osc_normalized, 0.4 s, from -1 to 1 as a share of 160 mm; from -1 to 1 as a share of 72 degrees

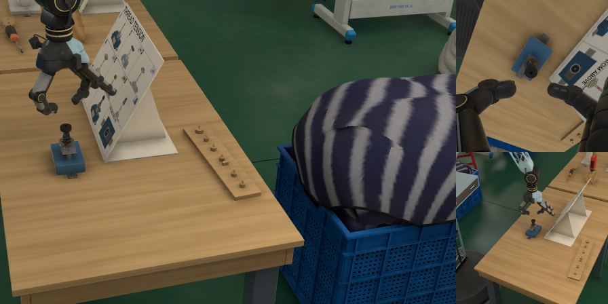R 593 157 157, 1 0 -100, 91 41 1, 45, tips 0 -35 158, 30 120 161, 0 33 160, -30 122 159. Camera 251 -1349 952, 40 76 -51, 90 -43 6

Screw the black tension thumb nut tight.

[-0.001, -0.003, 0.235, 0.000, 0.000, 0.000, 0.40, 0.000, 0.000, 0.000, 0.000, -0.010, 0.008, 0.000, 0.000, 0.000, 0.000, -0.012, 0.002]
